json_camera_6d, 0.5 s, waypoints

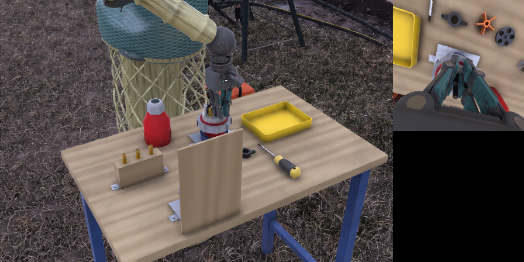R 76 -65 1529, 3 84 55, -87 29 -39, 11. Base. Camera 913, -2 -84 -54
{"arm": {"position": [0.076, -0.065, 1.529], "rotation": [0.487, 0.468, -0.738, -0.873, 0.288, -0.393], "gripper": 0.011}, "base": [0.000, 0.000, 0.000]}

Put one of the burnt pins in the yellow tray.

{"arm": {"position": [0.082, -0.171, 1.468], "rotation": [0.594, 0.424, -0.684, -0.804, 0.349, -0.482], "gripper": 0.007}, "base": [0.000, 0.000, 0.000]}
